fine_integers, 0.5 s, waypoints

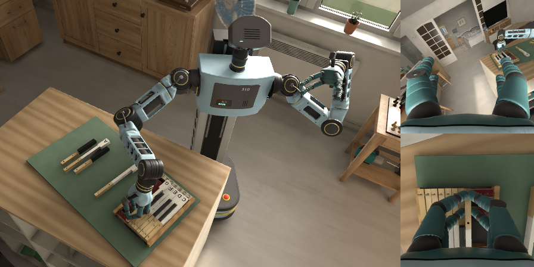R 572 -410 74, 26 -28 -93, -70 -71 1, 0, tips 19 -5 131, 19 7 131, -19 13 131, -19 -10 131. L 279 258 440, 74 -67 -8, -63 -65 -42, 112, tips 19 66 131, 19 -66 131, -19 -66 131, -19 66 131. Base. Camera 1108 -341 1184, -63 14 -76, 8 99 12
57160,-41028,7370,27163,-11140,5265,0,1901,-474,13055,1857,677,13108,-1857,1314,13102,-1857,-1006,13119,27899,25756,43969,18128,-11981,19851,11170,1857,6612,13103,1857,-6615,13100,-1857,-6615,13100,-1857,6615,13100,0,0,0

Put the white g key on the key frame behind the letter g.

57070,-41074,7525,27109,-11122,5423,1571,1900,-1533,13075,1857,1636,13127,-1857,2304,13100,-1857,-2120,13102,27876,25733,43982,18121,-11986,19863,11170,1857,6612,13103,1857,-6616,13100,-1857,-6616,13100,-1857,6616,13100,-4,5,1
